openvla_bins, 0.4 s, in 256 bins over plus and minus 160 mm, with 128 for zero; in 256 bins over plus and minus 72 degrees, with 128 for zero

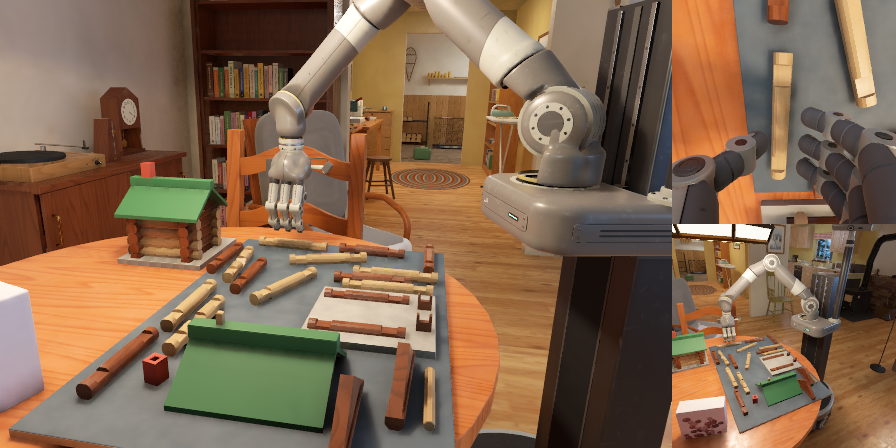R -110 -10 1210, -2 96 26, -26 25 -93, 30, tips 0 -28 176, 30 25 178, 0 25 178, -30 25 178. Base. Camera 404, 2 -96 -27

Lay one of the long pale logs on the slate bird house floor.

129 153 137 129 128 127 50 128 128 128 128 128 128 128 128 128 128 128 128 128 128 128
